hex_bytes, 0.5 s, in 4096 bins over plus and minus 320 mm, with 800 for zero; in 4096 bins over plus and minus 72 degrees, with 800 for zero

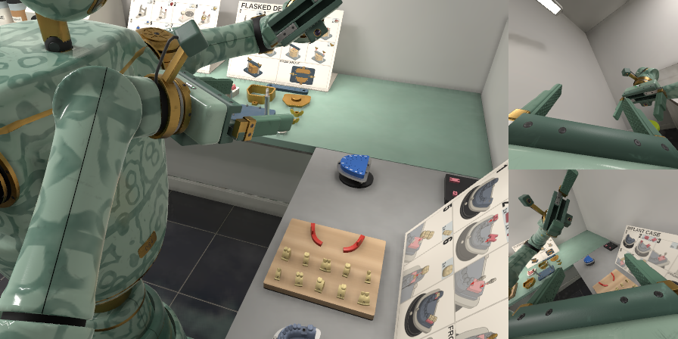R -3 247 501, 70 29 65, 66 7 -75, 110. L 71 149 598, -10 -34 -94, -80 58 -12, 110. Base. Camera 1533, 0 58 82, 100 0 0

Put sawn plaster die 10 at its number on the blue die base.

8008008008008008000004F19BE9B38885512E6000800800800
